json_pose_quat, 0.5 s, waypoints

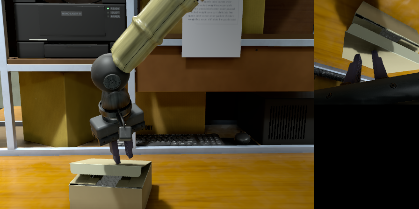R 588 359 140, 35 -22 -91, -5 97 -25, 22. Camera -58 581 388, 88 -43 -18, -44 -90 0
{"arm": {"position": [0.588, 0.359, 0.140], "rotation": [0.174, -0.046, 0.976, -0.120], "gripper": 0.022}}

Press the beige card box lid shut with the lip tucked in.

{"arm": {"position": [0.579, 0.362, 0.110]}}
